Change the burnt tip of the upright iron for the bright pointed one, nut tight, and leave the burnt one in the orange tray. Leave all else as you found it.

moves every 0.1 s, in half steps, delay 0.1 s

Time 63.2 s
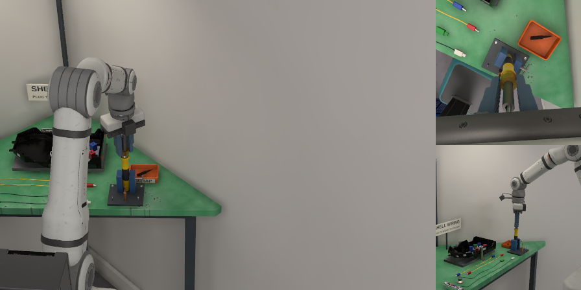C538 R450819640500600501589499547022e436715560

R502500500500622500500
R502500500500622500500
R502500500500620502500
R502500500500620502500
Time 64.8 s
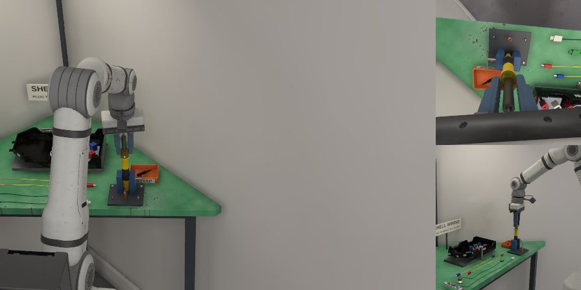C538 R450819640500600501401500483026e436715560

R500500500500388500500
R498500500500378500500
R500500500500378500500
R500500500500380500500
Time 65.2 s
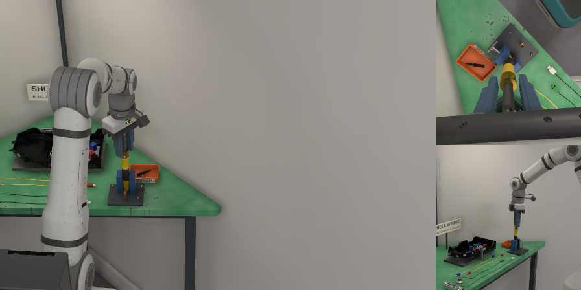C538 R450819640500600500444500417029e436715560

R500498500500380500500
R500498500500380500500
R500500500500380500500
R500500500500378500500
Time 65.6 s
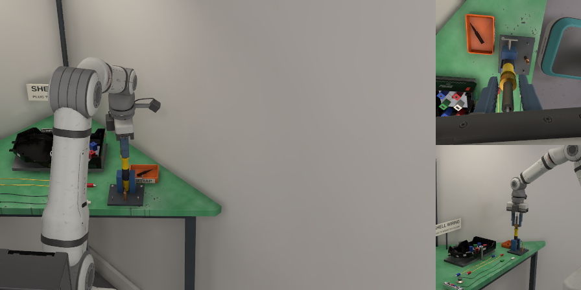C538 R450819640500600500529500404029e436716560

R500500500502378500500
R500500500502380500500
R500500498500380500500
R500500500500380498500
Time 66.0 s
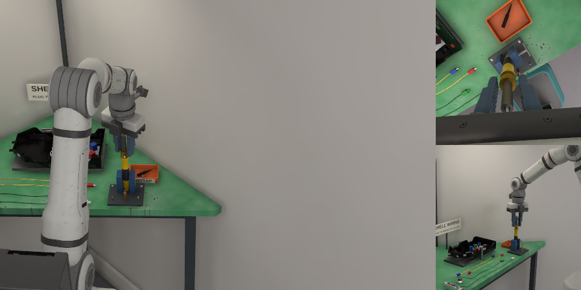C538 R450819640500600501593501464029e436715560

R500500500500380500500
R500498500500380500500
R500500500500380500500
R500500500500380498500
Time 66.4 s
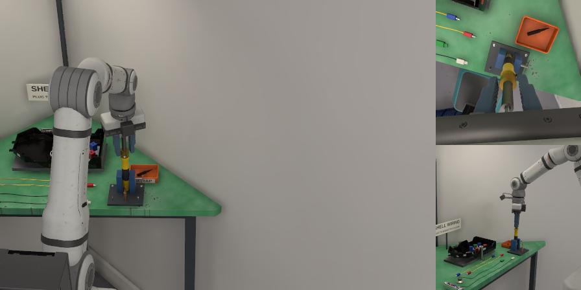C538 R450819641500600500587500550029e436716560

R500500500500378500500
R500498500500378500500
R500498500502380500500
R500500498502380500500
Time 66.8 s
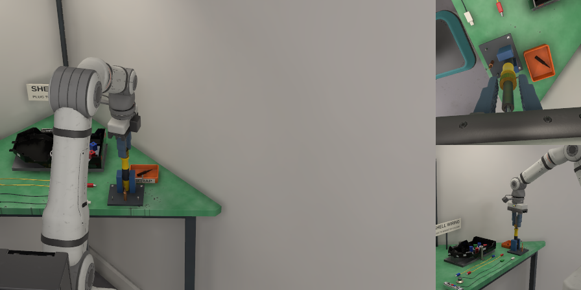C538 R450819641500600500514500599029e436716560

R500500498500380500500
R500500500500380500500
R500500500500380500500
R500500500502388500500
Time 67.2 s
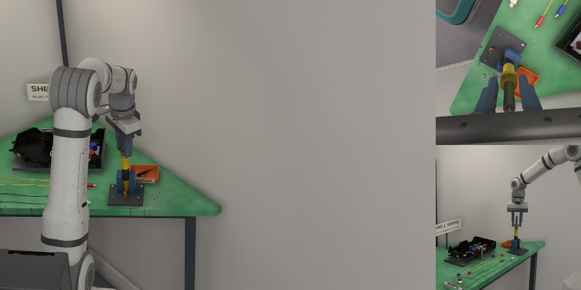C538 R450819640500600500432500573029e436716560

R500500500502428500500
hold
hold
hold
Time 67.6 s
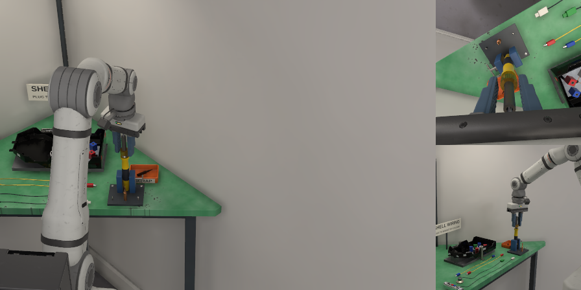C538 R450819640500600501407500538029e436715560

R500498500500504500471
R500498500500514500500
R500500500500554500500
R502500500498596500500
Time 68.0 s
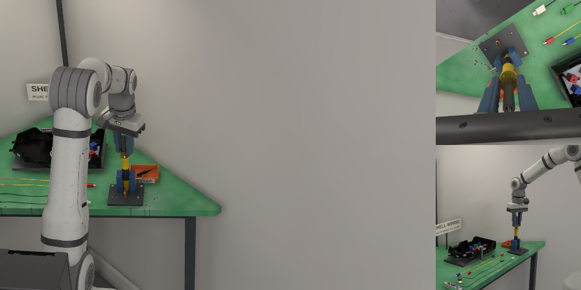C538 R450819640500600501411499546023e436715560

R502500500498616500500
R502500500500620500500
R502500500500622500500
R502500500498620500500
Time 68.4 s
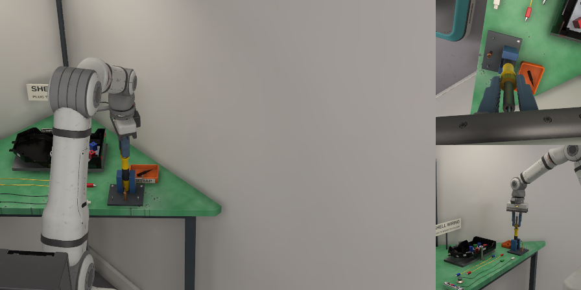C538 R450819641500600501477499597022e436715560

R502500498500620500500
R502500498500620500500
R502500498498620500500
R502500498498620500500
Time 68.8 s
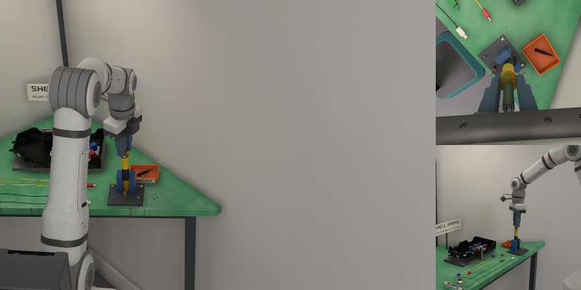C538 R450819641500600501561499579022e436715560

R502500498498620500500
R502500498498620502500
R502500498500620502500
R502500498500620500500
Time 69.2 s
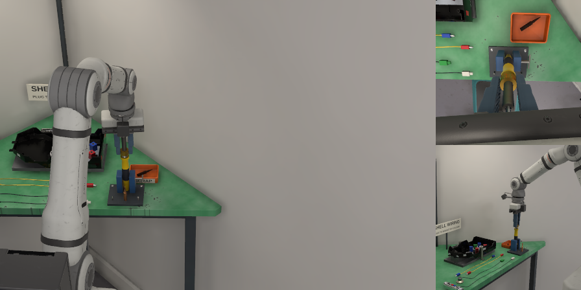C538 R450819641500600501600500502022e436715560

R502500498500620500500
R500500498500620502500
R500500498500620502500
R500500498500620502500
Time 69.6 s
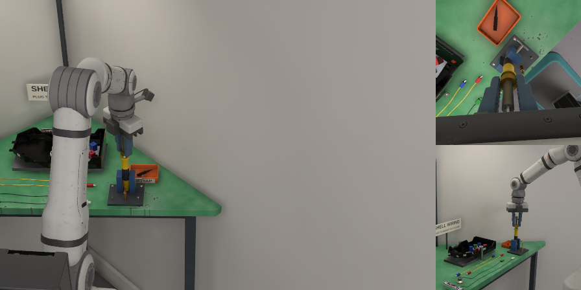C538 R450819641500600501564500423022e436715560

R500500498500620502500
R500500498500620500500
R500500498500620500500
R500500500500620502500
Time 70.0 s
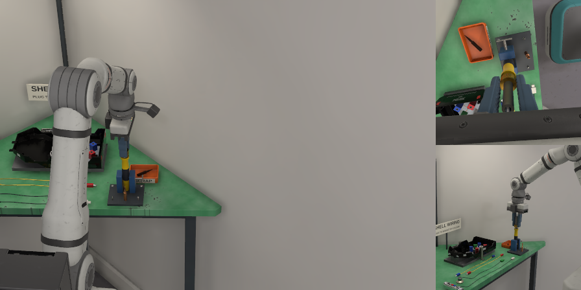C538 R450819641500600501480501402022e436715560

R500500500500620502500
R500500500498620500500
R500500500498618500500
R500500500500602500510
